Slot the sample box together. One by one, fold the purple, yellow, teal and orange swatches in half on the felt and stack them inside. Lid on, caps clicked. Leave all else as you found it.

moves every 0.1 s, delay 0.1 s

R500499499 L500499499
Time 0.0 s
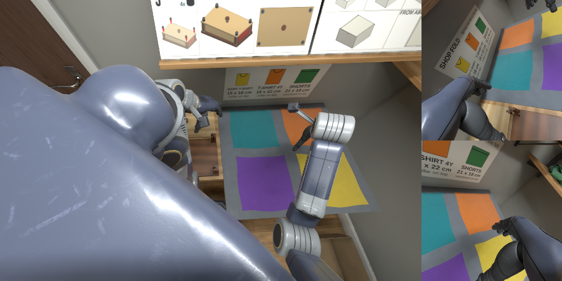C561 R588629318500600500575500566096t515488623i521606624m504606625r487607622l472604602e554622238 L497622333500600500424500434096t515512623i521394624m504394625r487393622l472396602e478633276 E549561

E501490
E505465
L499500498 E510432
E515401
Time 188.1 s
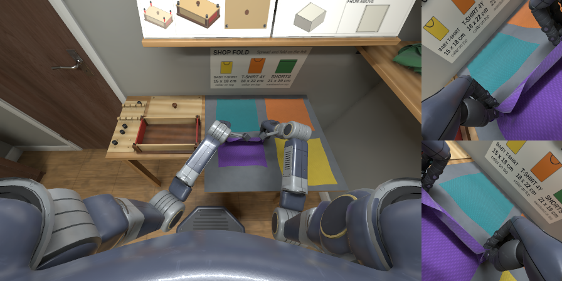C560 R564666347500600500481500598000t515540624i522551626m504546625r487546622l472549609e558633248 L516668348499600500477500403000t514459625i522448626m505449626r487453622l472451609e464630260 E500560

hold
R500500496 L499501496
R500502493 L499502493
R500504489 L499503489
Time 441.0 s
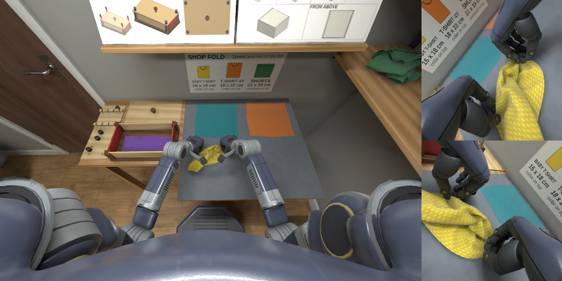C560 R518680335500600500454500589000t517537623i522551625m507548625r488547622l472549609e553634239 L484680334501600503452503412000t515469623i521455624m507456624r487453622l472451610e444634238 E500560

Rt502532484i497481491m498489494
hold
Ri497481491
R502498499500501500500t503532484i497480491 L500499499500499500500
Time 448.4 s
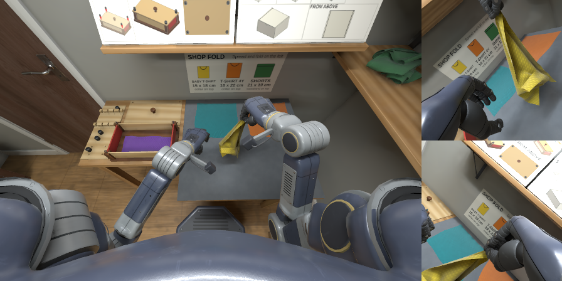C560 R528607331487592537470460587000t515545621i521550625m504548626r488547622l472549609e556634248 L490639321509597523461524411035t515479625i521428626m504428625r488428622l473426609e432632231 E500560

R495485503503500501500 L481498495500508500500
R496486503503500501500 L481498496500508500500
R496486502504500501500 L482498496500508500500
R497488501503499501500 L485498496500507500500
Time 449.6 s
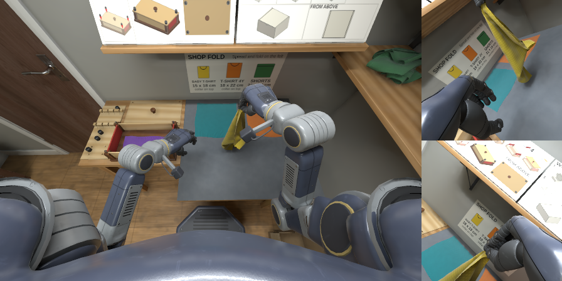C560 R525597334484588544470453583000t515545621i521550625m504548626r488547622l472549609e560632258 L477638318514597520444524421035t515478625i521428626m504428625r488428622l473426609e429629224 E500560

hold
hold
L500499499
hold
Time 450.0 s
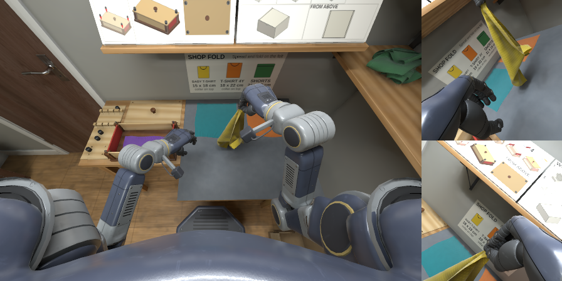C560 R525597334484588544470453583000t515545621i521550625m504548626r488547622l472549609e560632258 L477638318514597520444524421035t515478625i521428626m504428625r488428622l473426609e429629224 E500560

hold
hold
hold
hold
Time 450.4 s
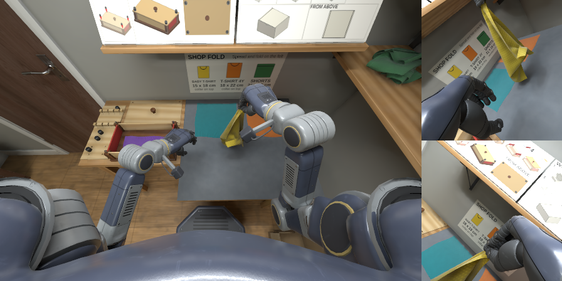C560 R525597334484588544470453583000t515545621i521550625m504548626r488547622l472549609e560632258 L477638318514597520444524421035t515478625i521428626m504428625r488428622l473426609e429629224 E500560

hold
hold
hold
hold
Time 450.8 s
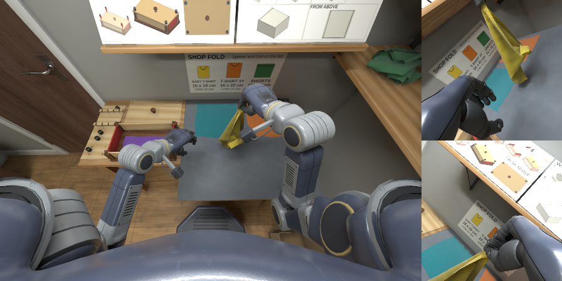C560 R525597334484588544470453583000t515545621i521550625m504548626r488547622l472549609e560632258 L477638318514597520444524421035t515478625i521428626m504428625r488428622l473426609e429629224 E500560

hold
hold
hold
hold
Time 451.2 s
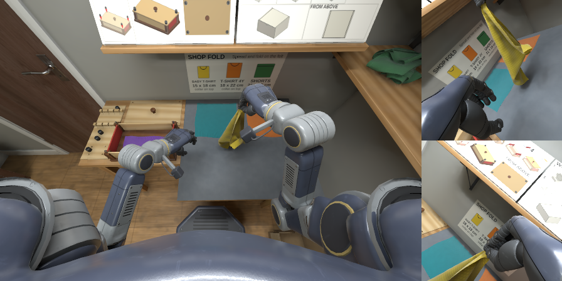C560 R525597334484588544470453583000t515545621i521550625m504548626r488547622l472549609e560632258 L477638318514597520444524421035t515478625i521428626m504428625r488428622l473426609e429629224 E500560

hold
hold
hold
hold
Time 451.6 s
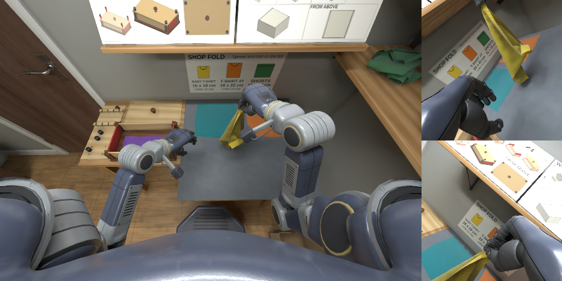C560 R525597334484588544470453583000t515545621i521550625m504548626r488547622l472549609e560632258 L477638318514597520444524421035t515478625i521428626m504428625r488428622l473426609e429629224 E500560

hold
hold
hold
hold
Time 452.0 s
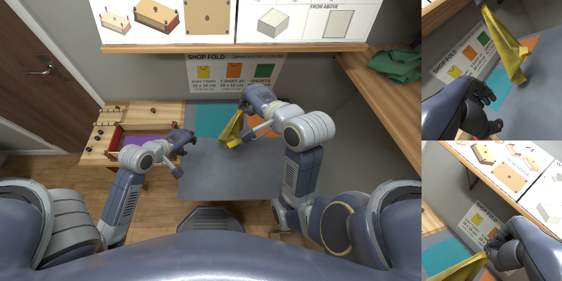C560 R525597334484588544470453583000t515545621i521550625m504548626r488547622l472549609e560632258 L477638318514597520444524421035t515478625i521428626m504428625r488428622l473426609e429629224 E500560

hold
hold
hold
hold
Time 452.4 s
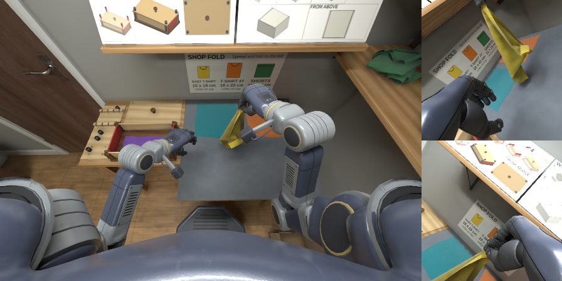C560 R525597334484588544470453583000t515545621i521550625m504548626r488547622l472549609e560632258 L477638318514597520444524421035t515478625i521428626m504428625r488428622l473426609e429629224 E500560

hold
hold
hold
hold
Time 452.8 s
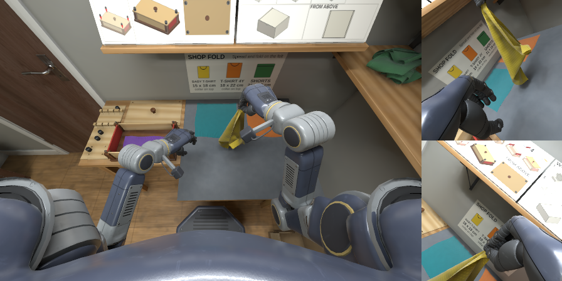C560 R525597334484588544470453583000t515545621i521550625m504548626r488547622l472549609e560632258 L477638318514597520444524421035t515478625i521428626m504428625r488428622l473426609e429629224 E500560

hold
R499500498500504500500 L500501498
R498500498499508500500 L500503497499500500500
R496501497498511500500 L500506497499500501500
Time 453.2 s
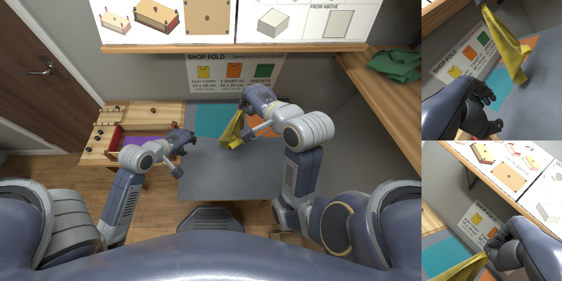C560 R525597334485588545472453584000t515545621i521550625m504548626r488547622l472549609e560632258 L477638318514597520444524421035t515478625i521428626m504428625r488428622l473426609e429629224 E500560

R496501496498514500500 L500507496499501501500
R496501496498515500500 L500508496
R496500496498515500500 L500508496499500501500
R495501496498515500500 L500508496
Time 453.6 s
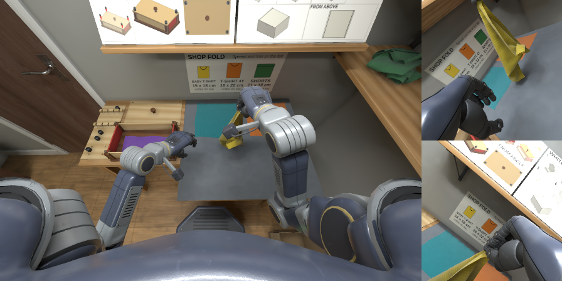C560 R524598333493590544489456589000t515545621i521550625m504548626r488547622l472549609e558631262 L477641317513597518443523421035t515478625i521428626m504428625r488428622l473426609e427628223 E500560

R496501496498516500500e496494521 L501507496499500501500
R496501496498516500500 L500507496
R496501496498516500500 L501508496499500500500
R496501496498515500500 L500508496498500501500
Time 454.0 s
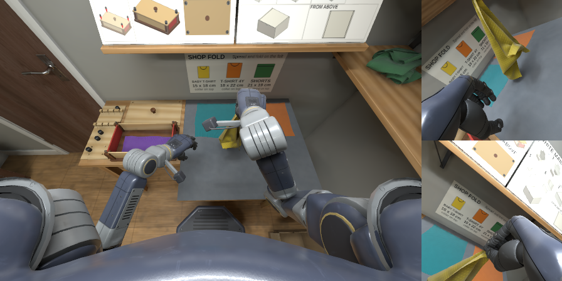C560 R522598331503591542511458590000t515545621i521550625m504548626r488547622l472549609e556629271 L477645316512598517443520421035t515478625i521428626m504428625r488428622l473426609e425627221 E500560

R496500496498515500500e481494514 L500507496
R497501497498516500500e468500499 L501507496
R498503497498515500500e463503486 L500507495499500501500
R501507497497512500500e475504484 L500506496
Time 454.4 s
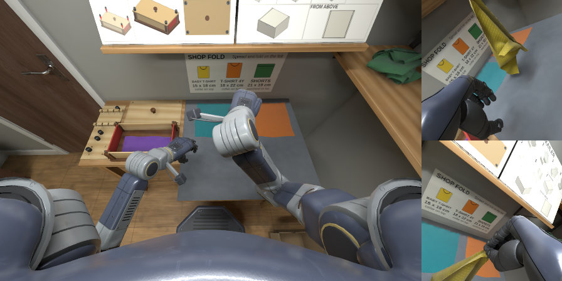C560 R521599330512592537532461586000t515545621i521550626m504548626r488547622l472549609e547627275 L477649314511598515443518420035t515478625i521428626m504428625r488428622l473426609e424626220 E500560

R505510498498509500500e489504487 L501504497
R511514499498505500500e499506483 L501502498
R515517500497501501500e506508479
R517519501497499502500e511508478
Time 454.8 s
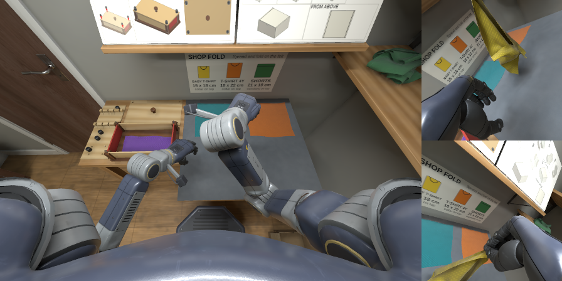C560 R524603330517593532544464582000t515545621i521550626m504548626r488547622l472549609e541629268 L478651313510598514443517420035t515478625i521428626m504428625r488428622l473426609e423626220 E500560

R518521501497499502500
R518521501497499501500
R518521502497499501500
R518521502497499502500
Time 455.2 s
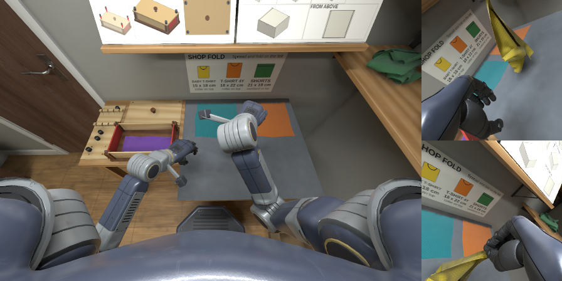C560 R531612330514595527544470585000t515545621i521550626m504548626r488547622l472549609e546632259 L477651313510599514443517420035t515478625i521428626m504428625r488428622l473426609e423626219 E500560

R518521501497499502500
R518520501498499501500
R517520501498499501500
R517521501497499502500
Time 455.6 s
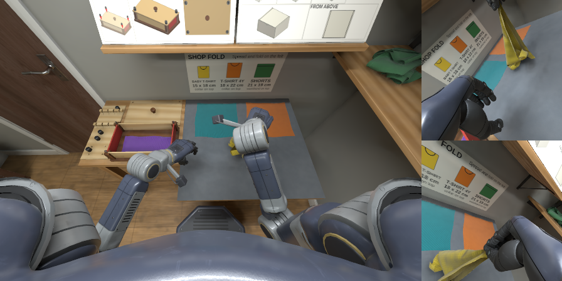C560 R538622331512597523543474587000t515545621i521550626m504548626r488547622l472549609e551634249 L477651313510599514443517420035t515478625i521428626m504428625r488428622l473426609e423626219 E500560

R518521502497499502500
R518521502497500501500
R518521501497500501500 L501500499
R519520501498498501500 L504500499499499500500
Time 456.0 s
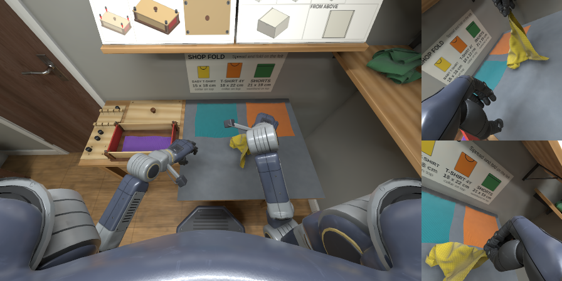C560 R546631332509598518543480588000t515545621i521550626m504548626r488547622l472549609e553634241 L477651313510598514443517420035t515478625i521428626m504428625r488428622l473426609e423626220 E500560

R519519502498498501500 L508501499
R520519502498497501500 L513502498499498501500
R520519502498496501500 L517502497498498502500
R520518502498496501500 L518502497498498502500
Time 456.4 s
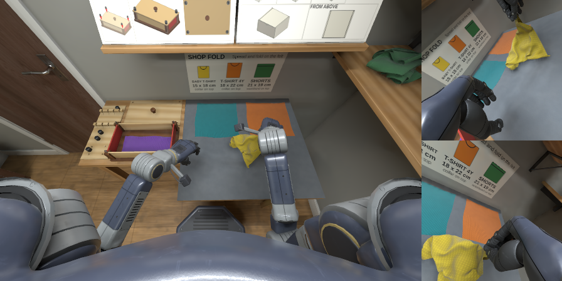C560 R554640334507599514540484590000t515545621i521550626m504548626r488547622l472549609e553634236 L481651313509599513444516419035t515478625i521428626m504428625r488428622l473426609e424627221 E500560

R520518503498497501500 L518502497498497501500
R521518502498497501500 L518502497498497501500
R521518502498496501500 L518503498498498501500
R520518502498496500500 L518503498498498501500
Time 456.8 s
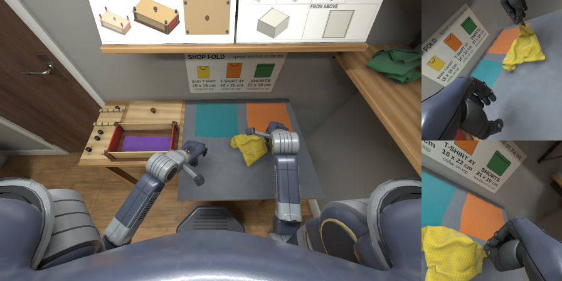C560 R563649335504599511535488593000t515545621i521550626m504548626r488547622l472549609e552633233 L488653312506599510447512416035t515478625i521428626m504428625r488428622l473426609e428629226 E500560

R520518503498496500500 L518503497498498501500
R520518503498496501500 L518502497498497501500
R520518502498497501500 L518502497498497502500
R520518502498497500500 L517503497498498502500
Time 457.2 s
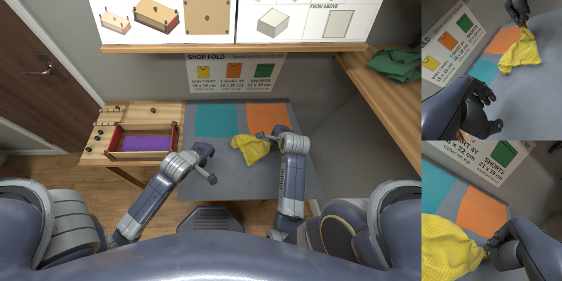C560 R572657336503600508529492595000t515545621i521550626m504548626r488547622l472549609e550633235 L496654311505600507450508414035t515478625i521428626m504428625r488428622l473426609e432631231 E500560

R520518502498496500500 L518503497498498501500
R519518503498496501500 L518503497498497501500
R520518503498496501500 L517502497498497501500
R520517502498496501500 L517502497498498501500
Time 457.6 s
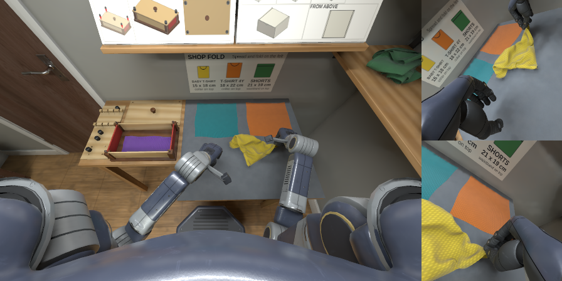C560 R580666338501600504524496597000t515545621i521550626m504548626r488547622l472549609e550634239 L504655310502600503453504412035t515478625i521428626m504428625r488428622l473426609e437633236 E500560

R519517502498497500500 L517503498498498501500
R516514502498498500500 L514502498498498501500
R510509501499498500500 L509501498
R505504500 L505500498
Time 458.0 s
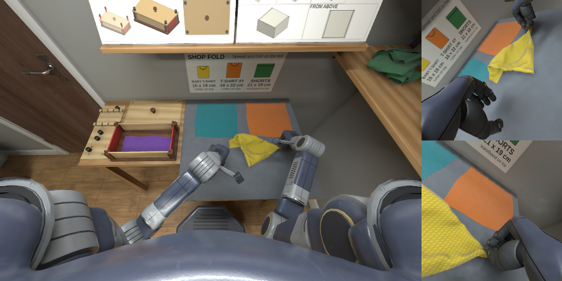C560 R588673339500600501519499598000t515545621i521550626m504548626r488547622l472549609e550634245 L511657309500600500456500410035t515478625i521428626m504428625r488428622l473426609e442634240 E500560

L501500498500500500500
R499499499500500500500
hold
hold
hold
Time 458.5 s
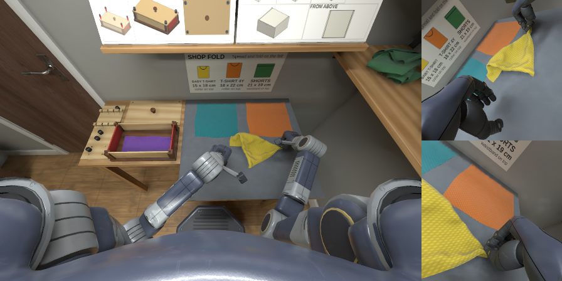C560 R590674339500600500518500598000t515545621i521550626m504548626r488547622l472549609e550634246 L512657309500600500457500410035t515478625i521428626m504428625r488428622l473426609e443634241 E500560

hold
L498499499
hold
L499500499
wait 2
R503499498 L503500499
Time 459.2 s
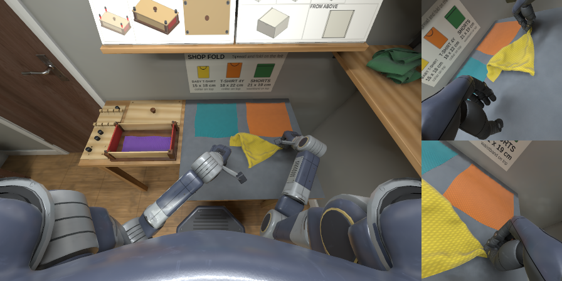C560 R590674339500600500518500598000t515545621i521550626m504548626r488547622l472549609e550634246 L512657309500600500457500410035t515478625i521428626m504428625r488428622l473426609e443634241 E500560

R507500497500499500500 L506500499500499500500
R511500496 L510501498500498500500
R513500495500499500500 L513502498500498500500
R514500495500498500500 L514502498500498500500
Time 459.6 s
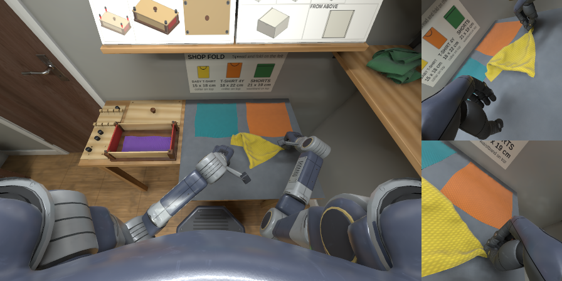C560 R594675338500600500517500599000t515545621i521550626m504548626r488547622l472549609e550634247 L515658309500600500458499409035t515478625i521428626m504428625r488428622l473426609e444634242 E500560

R515499495 L514503497500498500500
R515499495500499500500 L514503498500498500500
R514500495500498500500 L513502498500498500500
R514500495 L513502498500498499500
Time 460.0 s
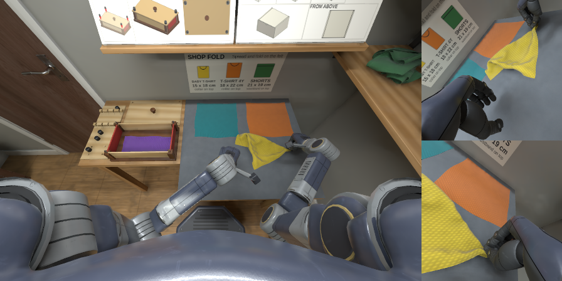C560 R600675336500600500515500599000t515545621i521550626m504548626r488547622l472549609e551634250 L522659308499600499461499408035t515478625i521428626m504428625r488428622l473426609e448634245 E500560

R514500495500499500500 L514502498501498499500
R514500495500499500500 L514502497501498500500
R515499495500499499500 L513502497500498500500
R514500494500498499500 L513502498500498500500
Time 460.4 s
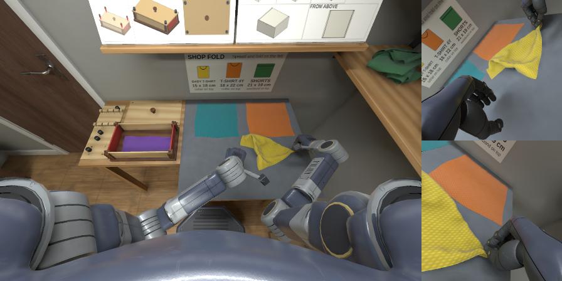C560 R607675334500600500513500599000t515545621i521550626m504548626r488547622l472549609e552633253 L528660308500600500464500407035t515478625i521428626m504428625r488428622l473426609e452634247 E500560

R514500495500498500500 L514503498500498500500
R514499495 L514502498500498500500
R513500495500499500500 L513502498500498500500
R511499496 L510502498
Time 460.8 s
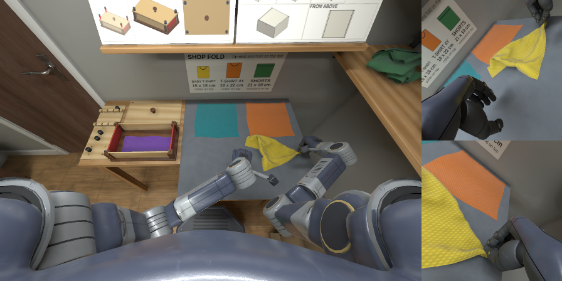C560 R613676332500600500511500599000t515545621i521550626m504548626r488547622l472549609e554633257 L534661307499600500467499406035t515478625i521428626m504428625r488428622l473426609e457633249 E500560

R507499496500499500500 L507501498500499499500e507499499
R503499498
R500499499 L500499499
hold
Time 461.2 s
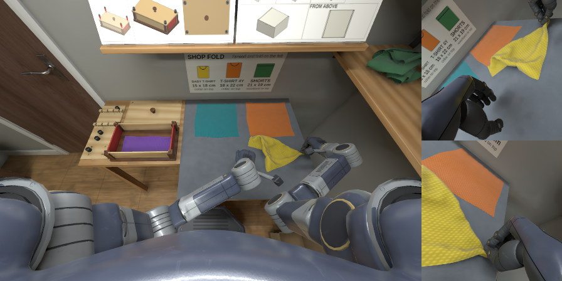C560 R616676331500600500509500600000t515545621i521550626m504548626r488547622l472549609e556632259 L537662307500600499468499405035t515478625i521428626m504428625r488428622l473426609e460633250 E500560

hold
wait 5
L504501500
L510502502501500500500
R499499499 L517504503501501500500
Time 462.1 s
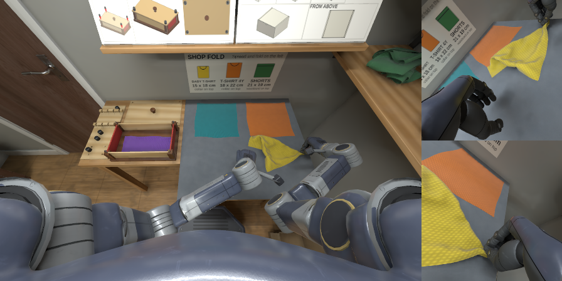C560 R616676331500600500509500600000t515545621i521550626m504548626r488547622l472549609e556632259 L539662307500600500468500405035t515478625i521428626m504428625r488428622l473426609e460632250 E500560

L521505504
L523505505501501500500
L522505505501502500500
L522505505
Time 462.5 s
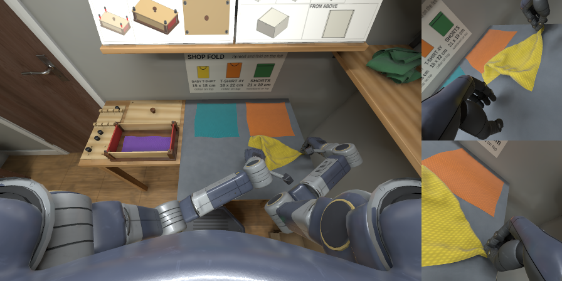C560 R616676331500600500509500600000t515545621i521550626m504548626r488547622l472549609e556632259 L548665309499600501467500406035t515478625i521428626m504428625r488428622l473426609e467630253 E500560

L523505505501501499500
L523505505501502499500
L522505505
L522504505501501499500
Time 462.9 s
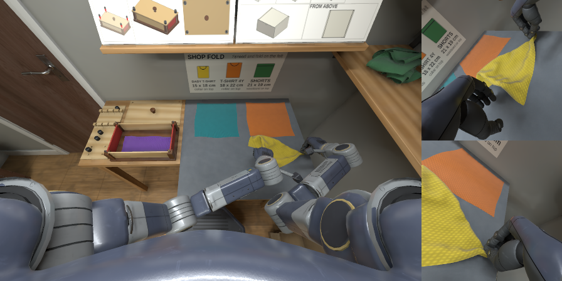C560 R616676331500600500509500600000t515545621i521550626m504548626r488547622l472549609e556632259 L558667312500600501464501407035t515478625i521428626m504428625r488428622l473426609e475627256 E500560

L523505504501501499500
L522506504501501499500
L520507505501502499500
L516511505
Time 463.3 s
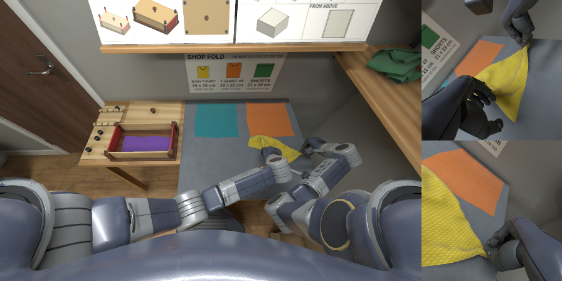C560 R616676331500600500509500600000t515545621i521550626m504548626r488547622l472549609e556632259 L568670314500600502463502407035t515478625i521428626m504428625r488428622l473426609e483622259 E500560

L512515504
L508515502
L504512501
L501509500
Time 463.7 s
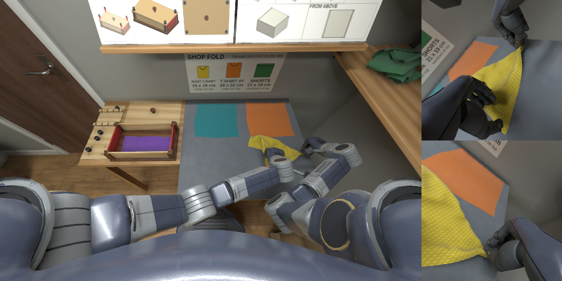C560 R616676331500600500509500600000t515545621i521550626m504548626r488547622l472549609e556632259 L574677316501600503462503408035t515478625i521428626m504428625r488428622l473426609e489618262 E500560

L500506500
L499505500
L499506499
hold
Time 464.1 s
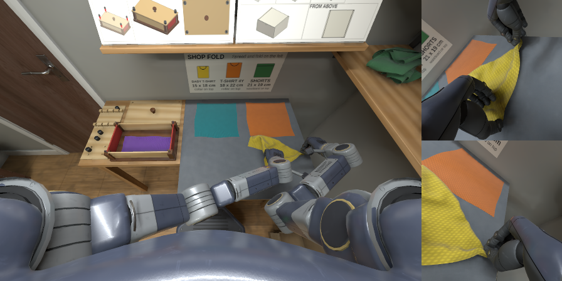C560 R616676331500600500509500600000t515545621i521550626m504548626r488547622l472549609e556632259 L574680317501600503462503408035t515479625i521428626m504428625r488428622l473426609e490617263 E500560

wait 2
Lt501498500i500502500r500502500l500501500
Lt501494500i500506500m500504501r500506500l500505500
Li500506500
Lt501494500i500506500m500505500r500506500l500505500
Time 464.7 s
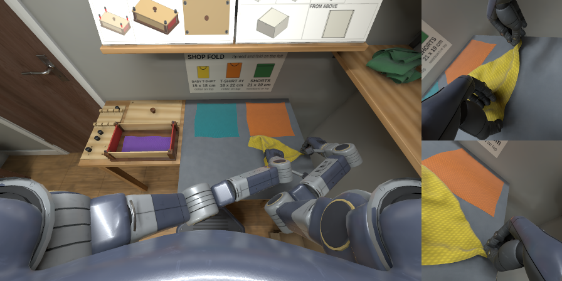C560 R616676331500600500509500600000t515545621i521550626m504548626r488547622l472549609e556632259 L574680317501600503462503408034t514478625i521430626m504429625r488430622l472427609e490617263 E500560

Lt501493499i500507499m500506499r500506500l500505500
Lt501492499i500506499m500506499r500506500l500505500
Li500506500m500505500r500506500l500505500
Li500504500m500504500r500506499l500505500
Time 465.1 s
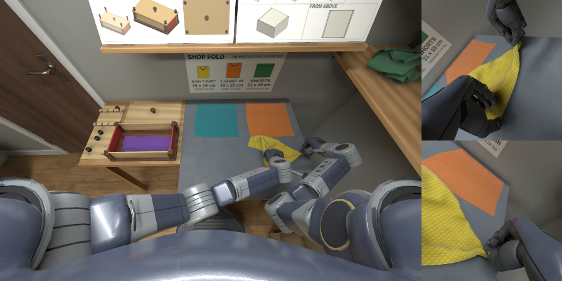C560 R616676331500600500509500600000t515545621i521550626m504548626r488547622l472549609e556632259 L574680317501600502462503408022t514475625i521438625m504436625r488438622l472434609e490617263 E500560

Lt501494500i500504500m500504500r500506499l500505500
Li500505500m500505500r500506500l500505500
Lt501494500i500505500m500505500l500505500
Lt501492499i500505500m500505500r500505500l500505500
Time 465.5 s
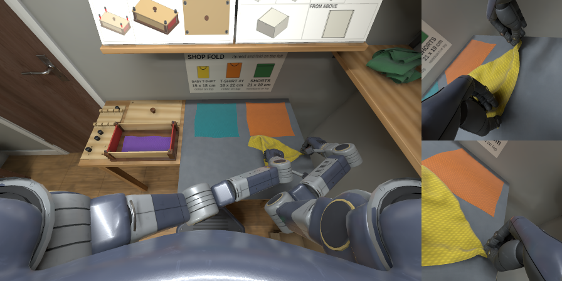C560 R616676331500600500509500600000t515545621i521550626m504548626r488547622l472549609e556632259 L574680317501600503462503408014t514471625i521443625m504441625r488445621l472440609e490617263 E500560

Lt501492499i500506500m500505500r500506500l500505500
Lt500492499m500505500l500505500
Lt500493500i500505499m500505500l500505500
Lt500494500i500504499m500505500l500505500
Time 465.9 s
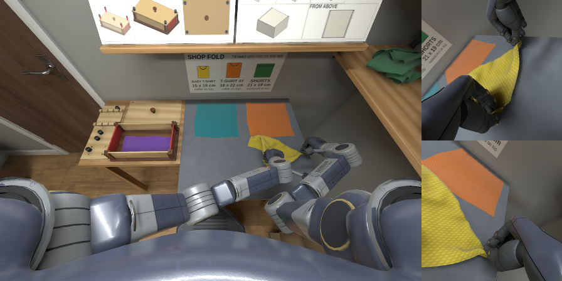C560 R616676331500600500509500600000t515545621i521550626m504548626r488547622l472549609e556632259 L574680317501600503462503408002t515465625i521449626m504447625r488451622l472446609e490617263 E500560

Lm500505500
Lt502482494i499510496m500505498r500501500
Lt504468486i497517492m501508495
Lt505459479i496522489m501511493
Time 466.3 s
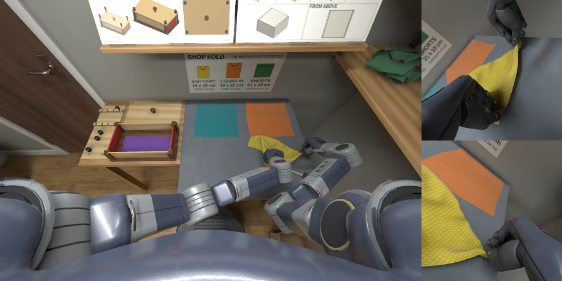C560 R616676331500600500509500600000t515545621i521550626m504548626r488547622l472549609e556632259 L575680317501600503462503408000t515464626i522450625m504451626r488453622l472451609e490617263 E500560

hold
Li495521489
hold
hold
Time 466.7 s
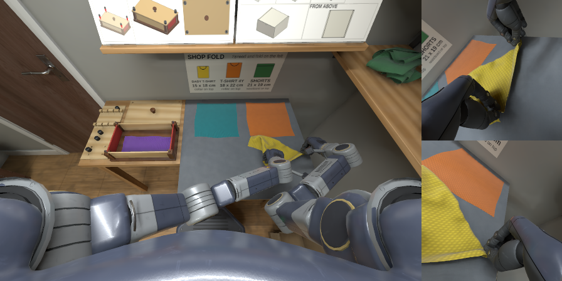C560 R616676331500600500509500600000t515545621i521550626m504548626r488547622l472549609e556632259 L574680317501600503462503408000t515461625i523451625m508451626r488453622l472451609e490617263 E500560

R499497498500499500500 L496499499
R498495497500498500500 L495496500500499501500
R497493496500497500500 L493492501500498501500
R497492495500496500500 L493488501499498500500
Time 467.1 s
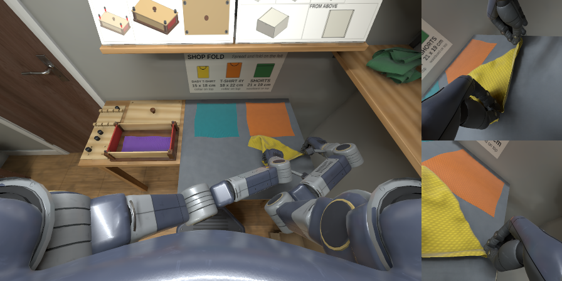C560 R615675331500600500508500600000t515545621i521550626m504548626r488547622l472549609e556632259 L573679317501600503462503407000t515461625i522451625m508450626r488453622l472451609e489617262 E500560

R497491494500495500500 L492487500499498500500
R497491494500495500500 L492486500
R497491495500495500500 L493487501500498500500
R497491495500495500500 L493487501499498500500
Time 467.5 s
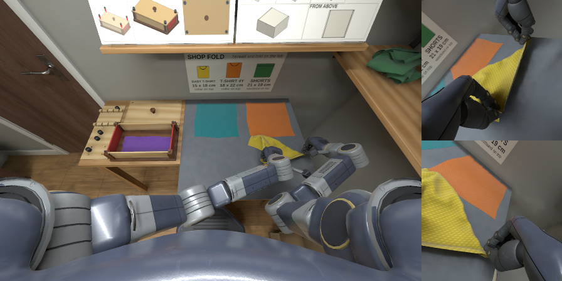C560 R614671329500600500501500600000t515545621i521550626m504548626r488547622l472549609e556632259 L570674317500600502465502406000t515461625i522451625m508450626r488453622l472451609e487619262 E500560

R497491495500496500500 L492487501499498501500
R497492495500496500500 L493487501
R497493495500496500500 L494489500500499500500
R498494496 L495493500500499500500
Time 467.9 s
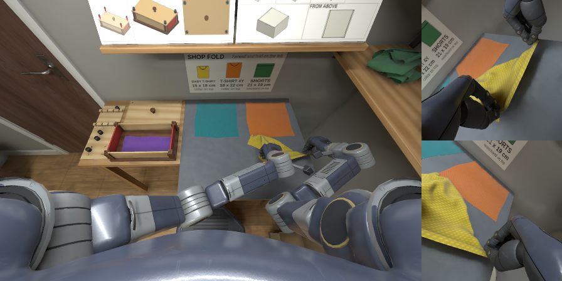C560 R613668327500600500494500600000t515545621i521550626m504548626r488547622l472549609e557632259 L568669318500600501467501406000t515461625i522451625m508450626r488453622l472451609e486620262 E500560

R499497498500499500500 L497496500
hold
hold
hold
